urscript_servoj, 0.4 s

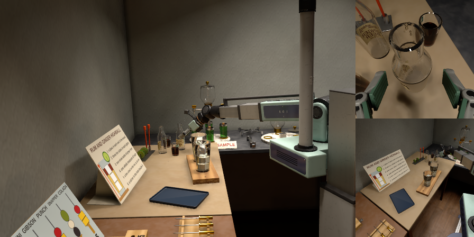R joints -26 83 116 120 30 -41 -41, 779 437 87, 47 59 -65, 78 -62 0, 78. Torso joints 685. Base. Camera -1237 1023 614, 95 -26 -20, -28 -96 -6
servoj([-0.4521, 1.4554, 0.116, 0.120, 0.5238, -0.7136, -0.7187])
rq_move(47)
set_torso([0.685])
set_base([0.000, 0.000, 0.0000])

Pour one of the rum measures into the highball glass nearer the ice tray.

servoj([-0.3631, 1.6041, 0.140, 0.144, 0.5183, -1.1015, -0.9213])
rq_move(74)
